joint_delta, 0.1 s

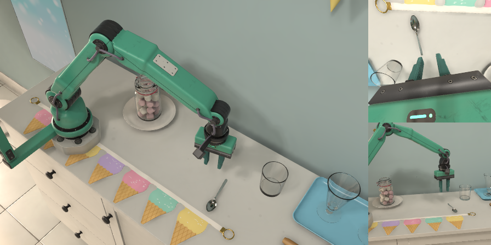R joints -15 33 88 59 90, 498 134 119, 0 0 -100, -97 -26 0, 33. Camera 854 -459 1066, -41 52 -74, 79 62 0

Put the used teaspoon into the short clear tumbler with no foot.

R521579436481519496
